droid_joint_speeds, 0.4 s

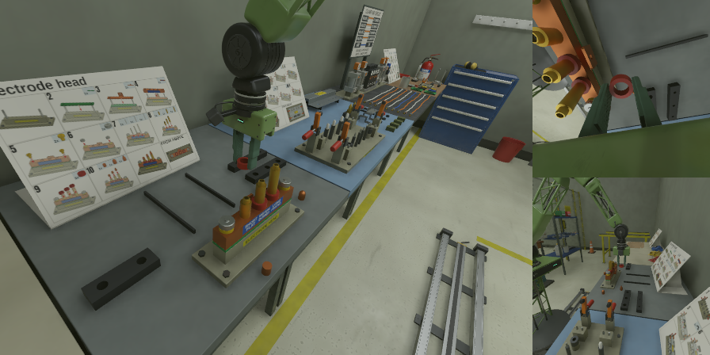R joints -7 37 109 0 33 95, 802 84 138, 1 0 -100, 100 4 1, 34. Torso joints 683. Base. Camera 460 468 446, 49 -68 -55, -76 -64 12

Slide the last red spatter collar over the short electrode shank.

[-0.23, -0.19, 0.25, 0.00, -0.06, 0.23, 1.00, 0.000, 0.000, 0.000, 0.000]
